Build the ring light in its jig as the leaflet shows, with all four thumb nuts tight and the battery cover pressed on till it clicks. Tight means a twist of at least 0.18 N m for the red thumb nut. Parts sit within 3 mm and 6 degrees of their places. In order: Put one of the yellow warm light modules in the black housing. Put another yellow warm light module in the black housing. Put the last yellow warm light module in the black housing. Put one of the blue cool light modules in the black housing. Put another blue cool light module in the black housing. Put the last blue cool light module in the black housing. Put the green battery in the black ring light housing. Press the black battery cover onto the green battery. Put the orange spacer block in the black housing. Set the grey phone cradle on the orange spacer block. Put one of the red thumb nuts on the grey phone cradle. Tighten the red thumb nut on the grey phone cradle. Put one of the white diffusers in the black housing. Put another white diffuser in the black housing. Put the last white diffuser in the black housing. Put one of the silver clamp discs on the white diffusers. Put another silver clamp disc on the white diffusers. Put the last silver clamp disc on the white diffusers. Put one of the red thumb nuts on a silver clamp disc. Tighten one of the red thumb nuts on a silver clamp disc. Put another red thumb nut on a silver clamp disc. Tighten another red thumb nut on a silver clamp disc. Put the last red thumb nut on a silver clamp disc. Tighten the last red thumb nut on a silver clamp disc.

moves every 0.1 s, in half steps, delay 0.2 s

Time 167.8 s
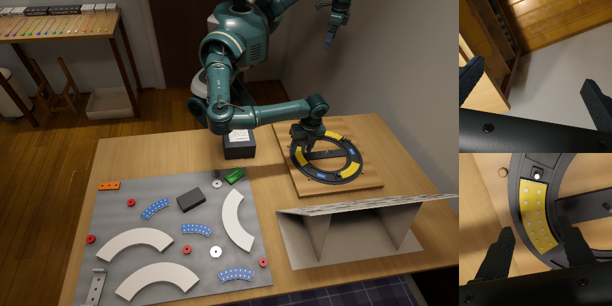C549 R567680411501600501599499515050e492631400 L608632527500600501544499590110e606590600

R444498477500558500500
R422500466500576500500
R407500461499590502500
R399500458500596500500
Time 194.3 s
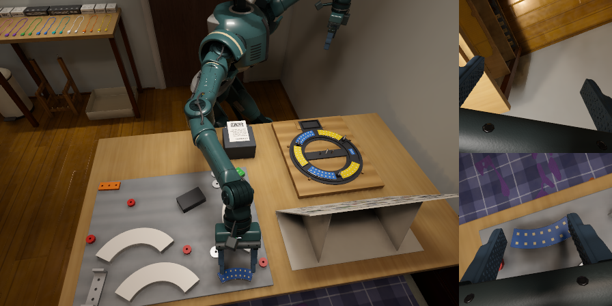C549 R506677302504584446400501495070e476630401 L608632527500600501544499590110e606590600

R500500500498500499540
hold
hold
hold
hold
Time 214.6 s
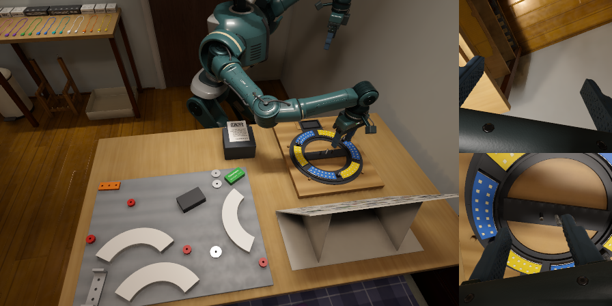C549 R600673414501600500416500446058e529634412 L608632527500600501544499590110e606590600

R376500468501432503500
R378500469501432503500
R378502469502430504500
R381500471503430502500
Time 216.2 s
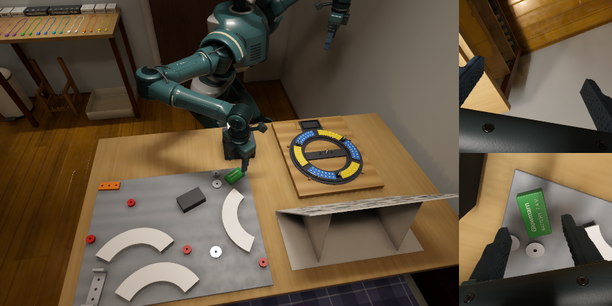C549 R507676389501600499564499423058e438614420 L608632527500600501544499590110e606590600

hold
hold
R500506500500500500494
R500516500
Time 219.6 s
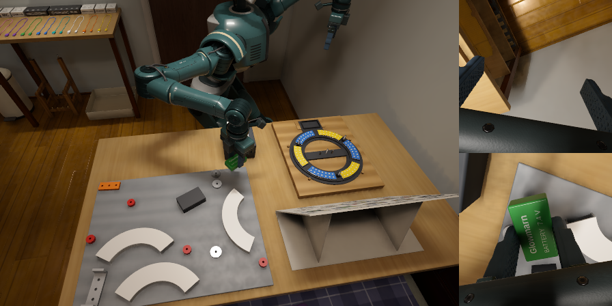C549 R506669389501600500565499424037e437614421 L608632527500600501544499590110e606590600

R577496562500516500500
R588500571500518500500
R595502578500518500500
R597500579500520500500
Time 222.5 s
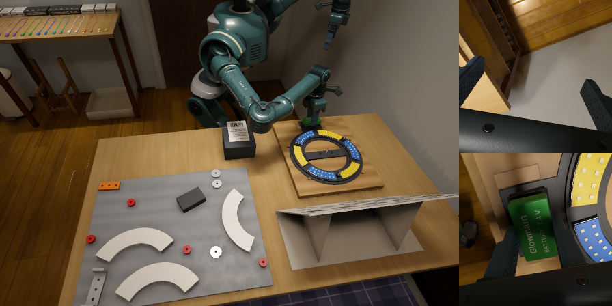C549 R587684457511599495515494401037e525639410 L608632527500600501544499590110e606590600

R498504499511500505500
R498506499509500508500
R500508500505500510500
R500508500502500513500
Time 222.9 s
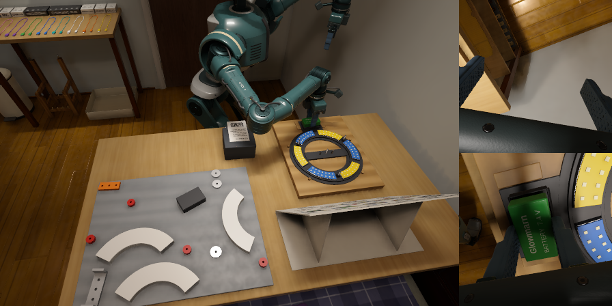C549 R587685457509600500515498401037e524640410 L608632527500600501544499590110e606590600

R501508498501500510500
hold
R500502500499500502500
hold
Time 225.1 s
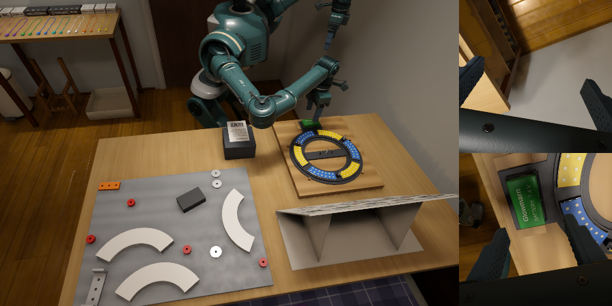C549 R583671453501600501517501402062e525632409 L608632527500600501544499590110e606590600

R408498429502490501500
R406498425502490501500
R404500424499490502500
R403502425499490502500
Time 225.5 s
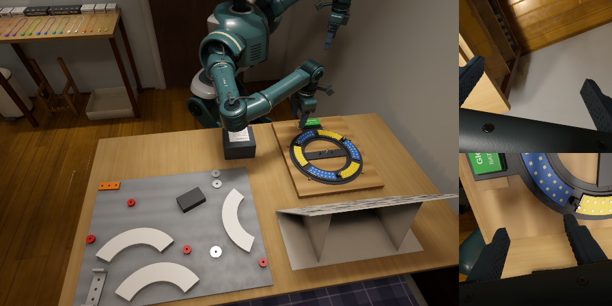C549 R563668438501600501524501403062e502629401 L608632527500600501544499590110e606590600

R403502425499490502500
R406500425499488502500
R407500426500488500500
R404500424500490500500
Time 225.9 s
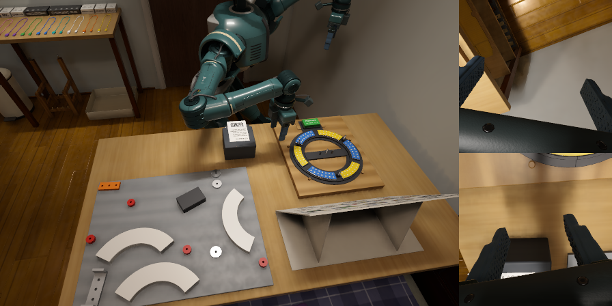C549 R542669421501600500532500405062e473627402 L608632527500600501544499590110e606590600

R404500426499490502500
R404500426499490502500
R404500426500490500500
R406500425500490500500e442494548
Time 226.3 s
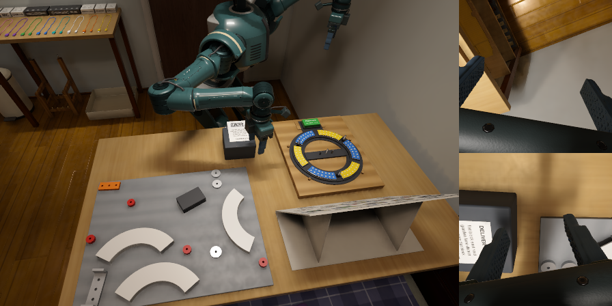C549 R521668404501600499540499408062e449622412 L608632527500600501544499590110e606590600

R406500425500488500500
R406500425502488501500
R404500426501490503500
R404502426499490502500
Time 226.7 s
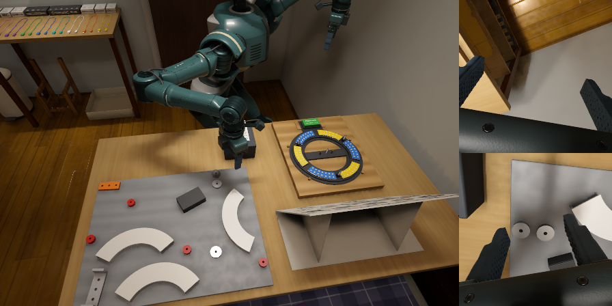C549 R500668387502600500547499412062e435619423 L608632527500600501544499590110e606590600

R407504426500490500500e486504515
R415512433500492500500
R429526444499494502500
R452530460
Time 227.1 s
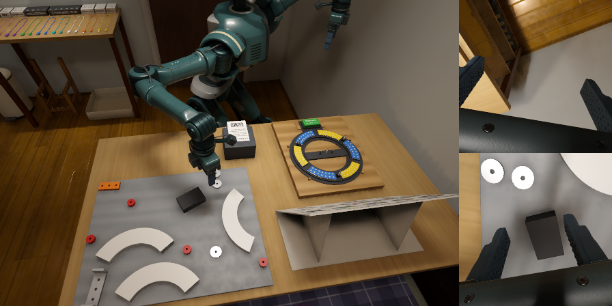C549 R479669370501600500553499415062e430618428 L608632527500600501544499590110e606590600

R474524477
R489516491
hold
hold
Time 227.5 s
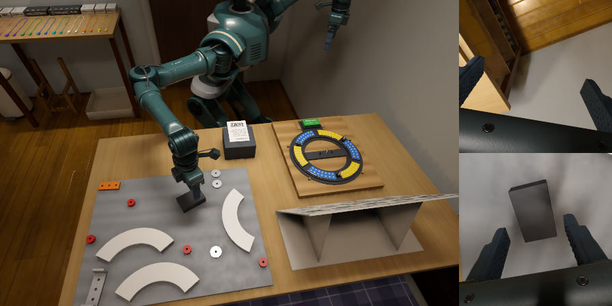C549 R470674363501600500555500416062e431618427 L608632527500600501544499590110e606590600

hold
hold
R500504500500498500505
R500510500
R498522499
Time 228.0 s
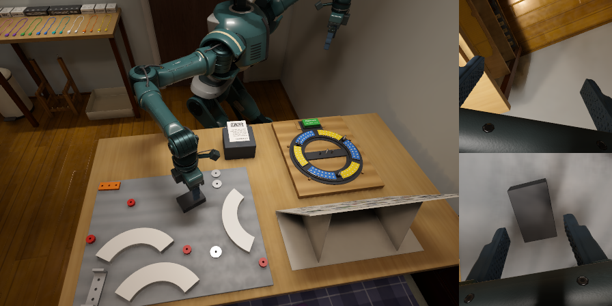C549 R470675363500600500555499417062e431618427 L608632527500600501544499590110e606590600

R496534500498500499500
R494540499
R496542500e500508500
R497542501500498500500e502510497
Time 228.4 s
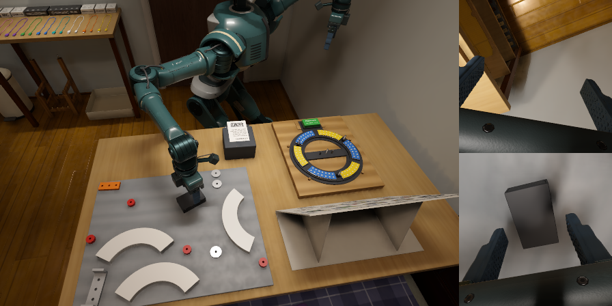C549 R469681362501600499556499417067e430618428 L608632527500600501544499590110e606590600

R500536500e502508497
R500524500
R500514500
hold
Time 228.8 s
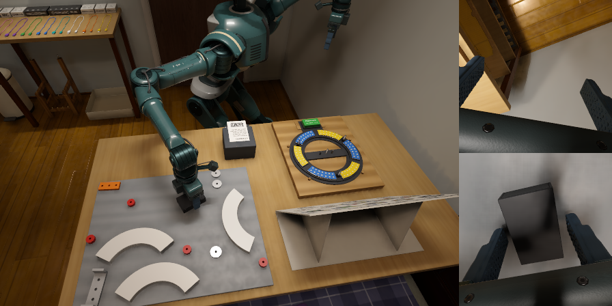C549 R469689362501600499556499417067e431620427 L608632527500600501544499590110e606590600

R500502500
hold
hold
R500500500500500500460
R500500500500500500460
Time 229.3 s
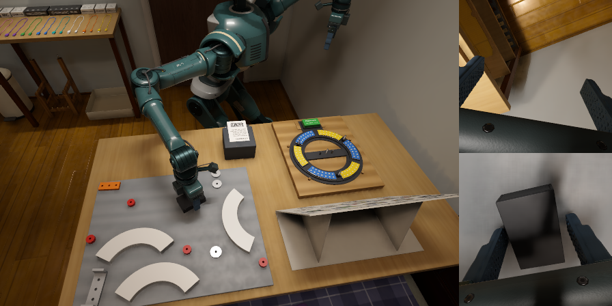C549 R469690362501600499556499417067e431620427 L608632527500600501544499590110e606590600

R500500500500500500460
R500500500500500500460
R500500500500500500490
R500500500500500500490
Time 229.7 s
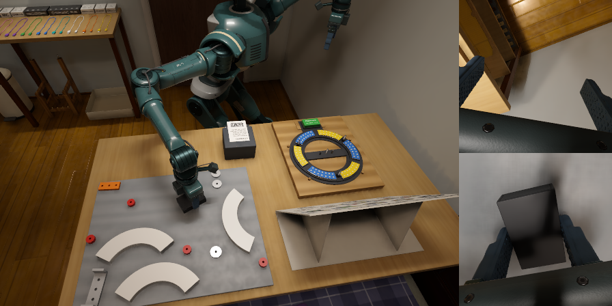C549 R469690362501600499556499417052e431620427 L608632527500600501544499590110e606590600

R500500500500500500490
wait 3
R500498500
R500492500
R500480500
R502456501
R506432506
R522420518500504500500e496492507
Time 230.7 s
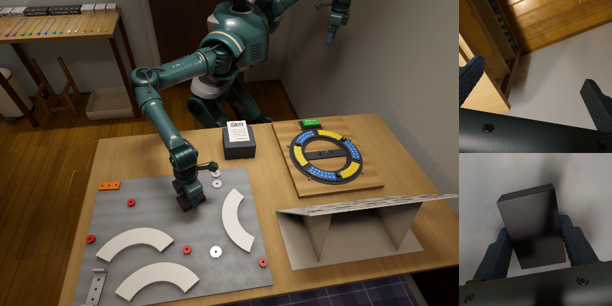C549 R469688362501600499556499417052e431620427 L608632527500600501544499590110e606590600

R541418533502506501500e498496503
R564432549502506501500e500498500
R583450563501508498500e503500495
R592474571503510499500
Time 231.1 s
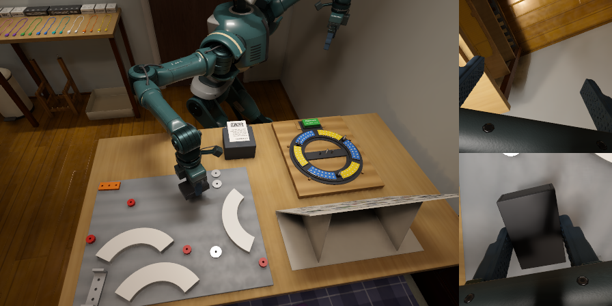C549 R473672366501600499554499416052e430618429 L608632527500600501544499590110e606590600

R597492575503512499500
R597500575502512501500
R599500576500510500500
R599500576501510498500e543512458
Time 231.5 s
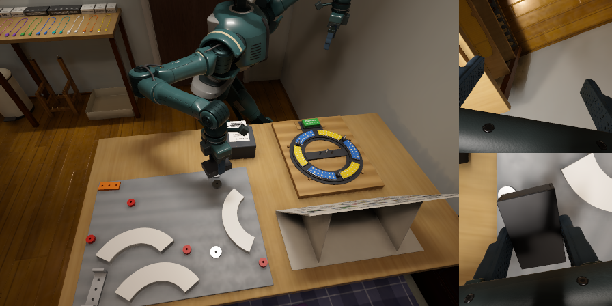C549 R493665382501600500548500412052e432618426 L608632527500600501544499590110e606590600

R597500575501510498500e557518450
R598500573501510498500e569520446
R599500576500510500500
R597500575502510501500
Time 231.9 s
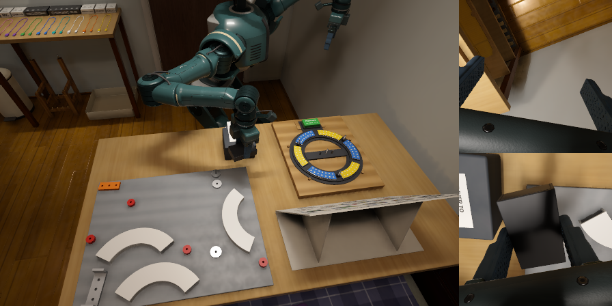C549 R514665399500600500541500409052e441620417 L608632527500600501544499590110e606590600

R597500575503512499500
R596500574501512498500
R599500576498510499500
R597500575500510500500e629516479
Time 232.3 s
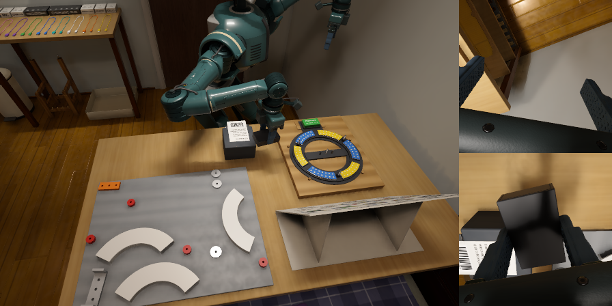C549 R536665416500600501533501406052e462625405 L608632527500600501544499590110e606590600

R597500575501512498500
R597502575499512497500
R596506574499510497500e626506517
R597518575501510498500e615494524
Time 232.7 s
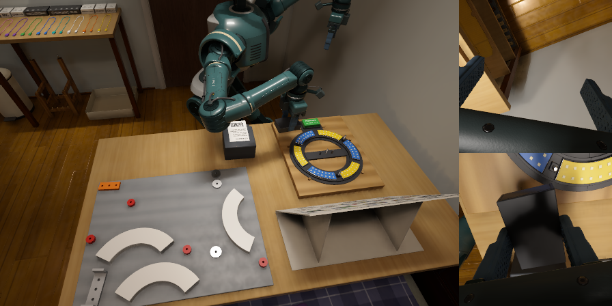C549 R557665433500600502525502403052e491629400 L608632527500600501544499590110e606590600

R593534570500510500500e606498533
R580548561498506499500e586510532
R562554548499504497500
R540538530
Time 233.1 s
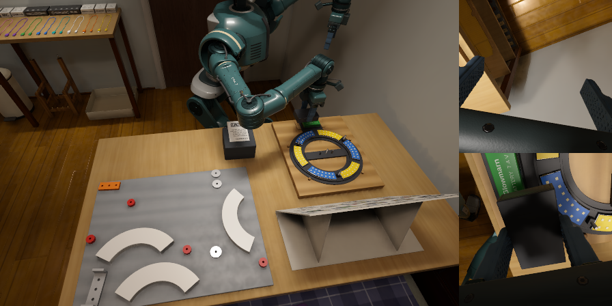C549 R578669450500600502517502402052e518629406 L608632527500600501544499590110e606589600

R519520514
hold
R501504498
hold
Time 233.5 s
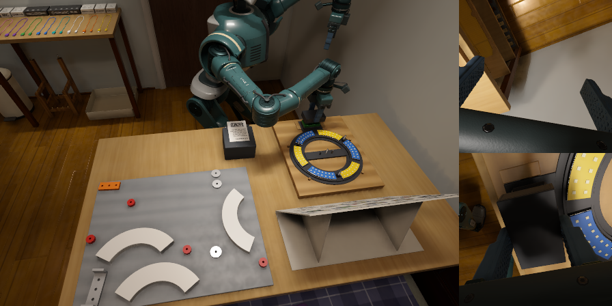C549 R588677457501600501515501401052e528632411 L608632527500600501544499590110e606591600

hold
hold
R500504500
R497512501
R497520501
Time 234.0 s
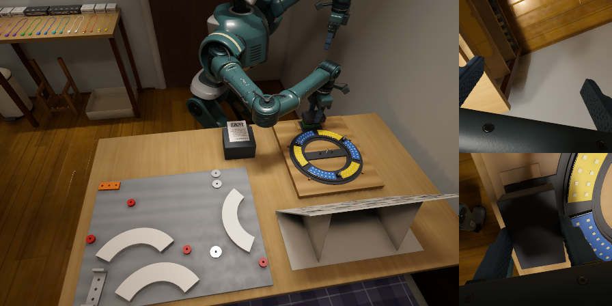C549 R588678457501600501516501401052e528633411 L608632527500600501544499590110e606591600

R498526499
R498528499
R500526500
R500520500
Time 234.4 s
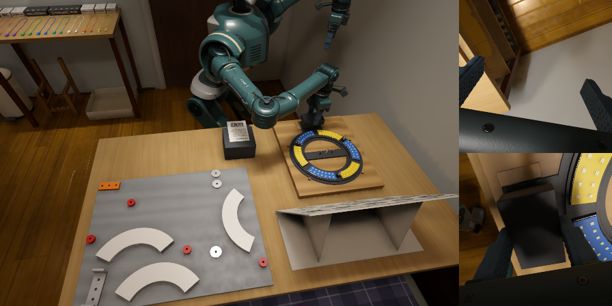C549 R587682457501600501516501401052e527635411 L608632527500600501544499590110e606591600

R500514500
hold
R500504500
hold
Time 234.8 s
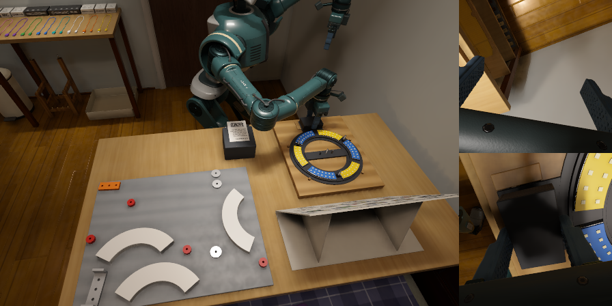C549 R587686457501600501516501401052e527637411 L608632527500600501544499590110e606591600

hold
R500508500
R500512500
R500516500
R500520500
R500522500
R500524500
hold
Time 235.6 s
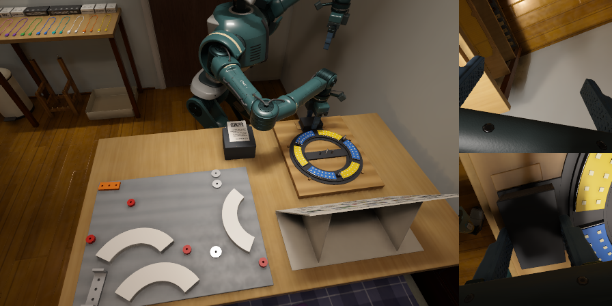C549 R587687457501600501516501401052e527637411 L607632527500600501544499590110e606591600

R500526500
hold
hold
R500522500
R500516500
R500510500
R500506500
hold
hold
R500500500
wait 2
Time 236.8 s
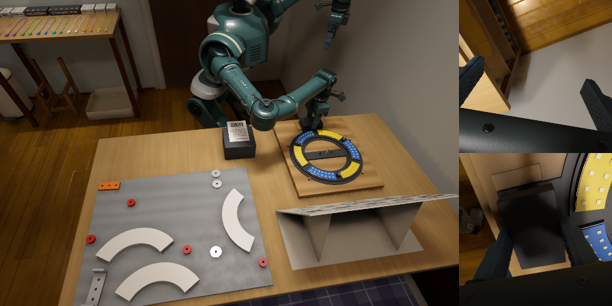C549 R587687457501600501516501401052e527637411 L608632527500600501544499590110e606591600

hold
R500500500500500500511
hold
hold
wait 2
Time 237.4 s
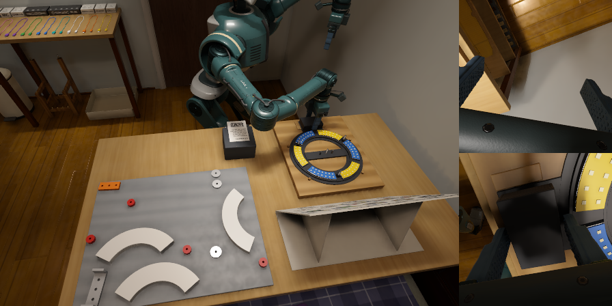C549 R587687457501600501515501401063e527637411 L608632527500600501544499590110e606591600

hold
R500498500
R500492500
R498476499
R497450498
R490430489
R473432476
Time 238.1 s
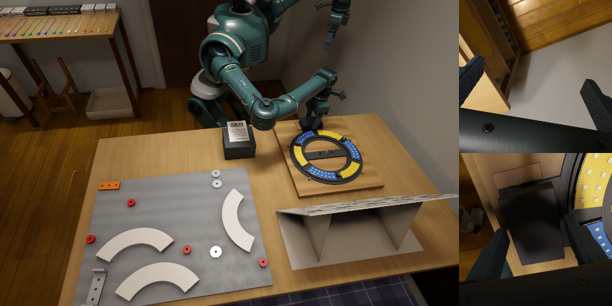C549 R587684457501600502516501401063e527636411 L608632527500600501544499590110e606591600

R450446459
R428472441499502502500
R411490428
R403498425
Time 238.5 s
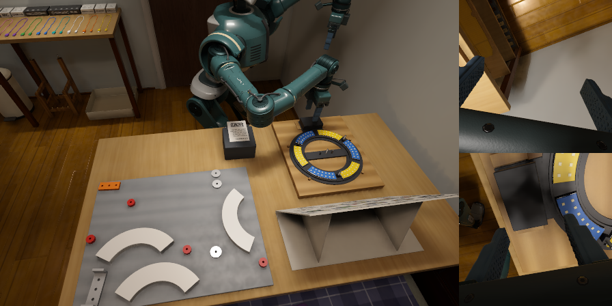C549 R581670452501600501516501401063e521630407 L608632527500600501544499590110e606591600

R399500428
R398500429501502503500
R395500430
R393502433
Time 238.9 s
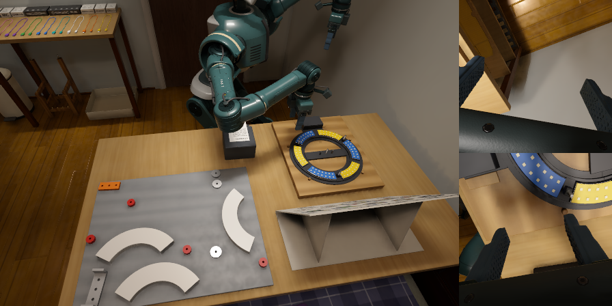C549 R560669435501600500515500401063e495629400 L608632527500600501544499590110e606591600

R390500434500502500500
R391500437
R390500439499502502500
R388500442e389486568
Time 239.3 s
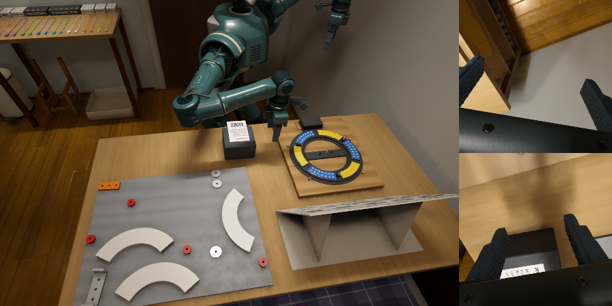C549 R537668420501600500513500401063e464626404 L608632527500600501544499590110e606591600

R386500445e401492575
R387500446500502500500e410492581
R385500450e427492579
R386500453499502502500e438494577
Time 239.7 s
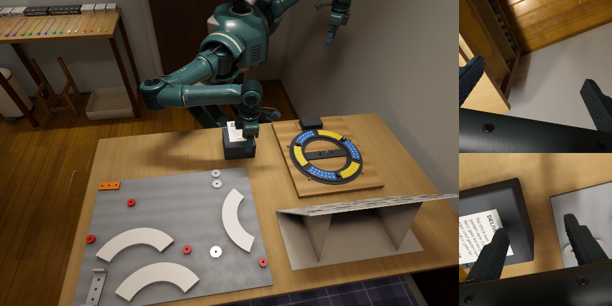C549 R512668407501600499513499401063e438622420 L608632527500600501544499590110e606591600

R382500455e449494574
R383500458e458502568
R383500460500502500500e467504560
R382500462e474502552
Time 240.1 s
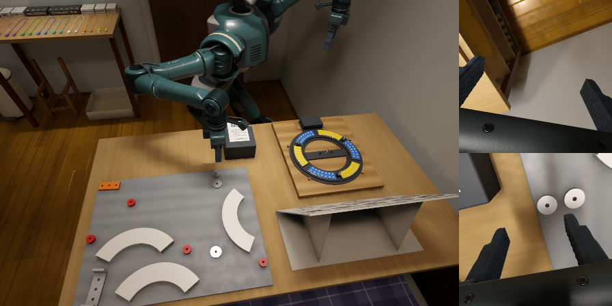C549 R486668395501600499511499401063e423621437 L608632527500600501544499590110e606591600

R378500464501502503500e480498547
R381500468e486496538
R380498470e489504529
R380500473500502500500
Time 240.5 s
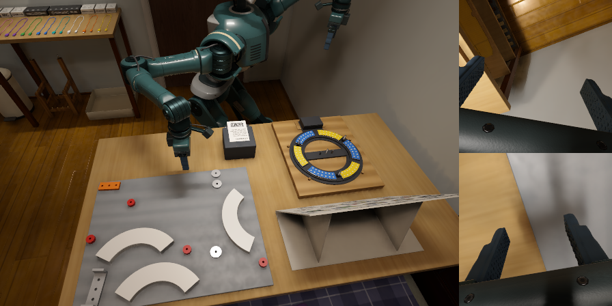C549 R460668387501600499510499400063e417621449 L608632527500600501544499590110e606591600

R379502474
R381500480
R380504482e501500498
R378514481499502502500e504508486
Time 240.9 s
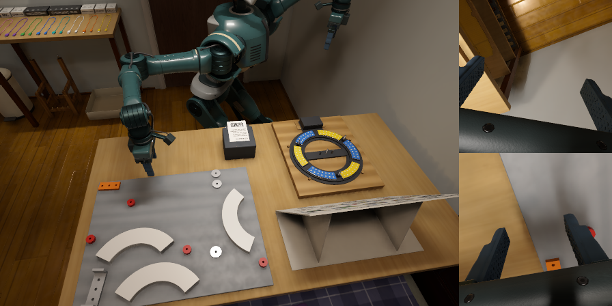C549 R433668380501600499508499400063e416621454 L608632527500600501544499590110e606591600

R386528483e507512478
R401544488e507518474
R428548491
R459536494
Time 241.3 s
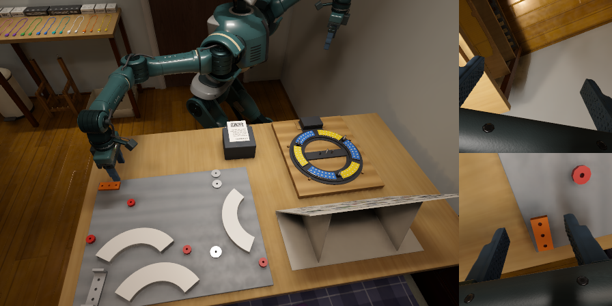C549 R406671377500600499507499400063e416622452 L608632527500600501544499590110e606591600

R482518496
R495506497
hold
hold
